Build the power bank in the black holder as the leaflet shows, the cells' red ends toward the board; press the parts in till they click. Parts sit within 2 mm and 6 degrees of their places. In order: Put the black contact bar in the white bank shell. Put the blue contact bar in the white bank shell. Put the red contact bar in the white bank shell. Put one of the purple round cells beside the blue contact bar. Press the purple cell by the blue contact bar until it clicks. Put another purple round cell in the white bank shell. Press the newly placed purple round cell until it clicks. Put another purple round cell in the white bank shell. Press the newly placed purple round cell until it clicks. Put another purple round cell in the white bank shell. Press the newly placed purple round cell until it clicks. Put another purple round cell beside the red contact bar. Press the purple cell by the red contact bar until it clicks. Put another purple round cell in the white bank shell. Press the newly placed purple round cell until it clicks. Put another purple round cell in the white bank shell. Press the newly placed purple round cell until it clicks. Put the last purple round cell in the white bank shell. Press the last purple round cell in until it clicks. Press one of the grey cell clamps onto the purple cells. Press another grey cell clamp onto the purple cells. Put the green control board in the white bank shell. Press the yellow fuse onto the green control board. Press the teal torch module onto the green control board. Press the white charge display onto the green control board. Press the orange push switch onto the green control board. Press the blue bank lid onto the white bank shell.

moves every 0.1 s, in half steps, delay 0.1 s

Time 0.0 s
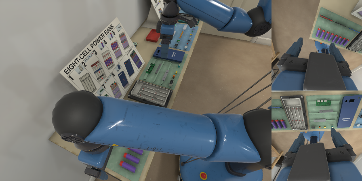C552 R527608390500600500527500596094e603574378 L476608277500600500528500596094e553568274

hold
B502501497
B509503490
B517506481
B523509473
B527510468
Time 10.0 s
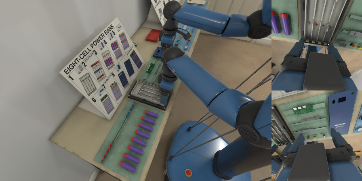C552 R533634411500600500542500591094e606576377 L528648355500600500542500591084e562576284

L500510500
L500508500
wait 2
L502502499500500500514
L502502499500500500508
hold
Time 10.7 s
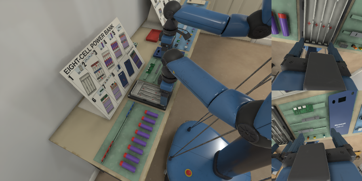C552 R533634411500600500542500591094e606576377 L528650355500600500542500591084e562576284

hold
hold
hold
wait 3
L500498500
hold
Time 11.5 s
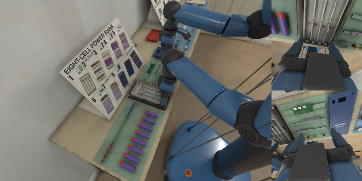C552 R533634411500600500542500591094e606576377 L528650355500600500542500591092e562576284

hold
L500498500
L500490500
L497482500
L483480495
L469482489
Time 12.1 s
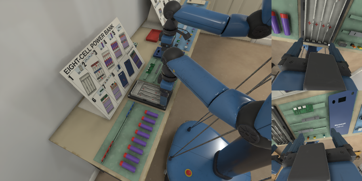C552 R533634411500600500542500591094e606576377 L527648354500600500542500591092e562576284

L452482484
L438484480
L420490476
L406498472
L403502467
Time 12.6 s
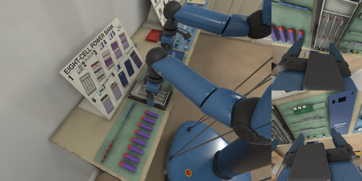C552 R533634411500600500542500591094e606576377 L510644349500600500542500591092e559576286

L404504469
L416508472
L433510479
L449510484
L466510489
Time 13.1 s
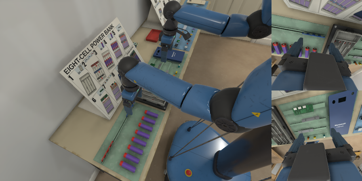C552 R533634411500600500542500591094e606576377 L488646342501600500542499591092e549574291

L482510494
L496508498
L500504500
hold
hold
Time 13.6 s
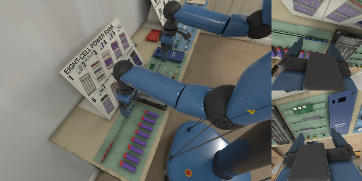C552 R533634411500600500542500591094e606576377 L484648341500600500542500591092e546573293

L500512500
L502522499500502500500
L500520500
L500514500
hold
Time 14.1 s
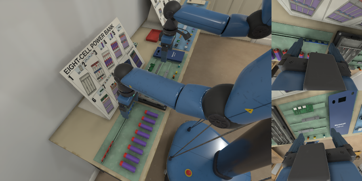C552 R533634411500600500542500591094e606576377 L484652341500600500543500590092e545573293

L500502500
L500500500500500500460
L500500500500500500460
L500500500500500500460
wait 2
L502500499500500500490
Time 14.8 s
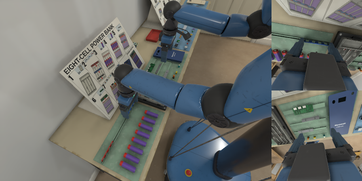C552 R533634411500600500542500591094e606576377 L484653341500600500543500590084e545572293

L502500499500500500490
L502500499500500500490
hold
hold
L500500500
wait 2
L500484500
L501468502
L513464510
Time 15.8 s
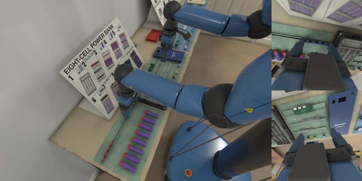C552 R533634411500600500542500591094e606576377 L484652341500600500543500590084e545573293

L529468520
L543468532
L555468541
L567480552
L576494557
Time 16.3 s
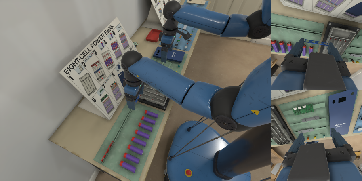C552 R533634411500600500542500591094e606576377 L493642347500600500543500590084e550574292

L571504554
L558510544
L542512533
L530510522
L517510512
